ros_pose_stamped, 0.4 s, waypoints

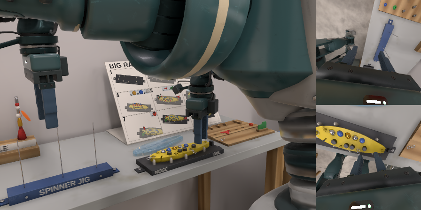R 357 -95 61, 0 0 -100, 48 -88 0, 33. L 323 316 201, 0 0 -100, 100 0 0, 63. Base. Camera -233 405 341, 83 -50 -23, -52 -85 -3
right_pose: {position: {x: 0.3574, y: -0.0948, z: 0.0613}, orientation: {x: 0.969, y: 0.246, z: 0.002, w: 0.000}}
right_gripper: {position: 0.0330}
left_pose: {position: {x: 0.3227, y: 0.3161, z: 0.2009}, orientation: {x: 0.706, y: 0.708, z: 0.001, w: 0.000}}
left_gripper: {position: 0.0631}
base: {forward: 0.0000, left: 0.0000, turn_left: 0.000}

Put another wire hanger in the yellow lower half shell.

right_pose: {position: {x: 0.4108, y: -0.2243, z: 0.0492}, orientation: {x: 0.989, y: 0.146, z: 0.002, w: -0.001}}
right_gripper: {position: 0.0334}
left_pose: {position: {x: 0.3227, y: 0.3155, z: 0.2012}, orientation: {x: 0.706, y: 0.708, z: 0.001, w: 0.000}}
base: {forward: -0.0001, left: 0.0000, turn_left: 0.000}
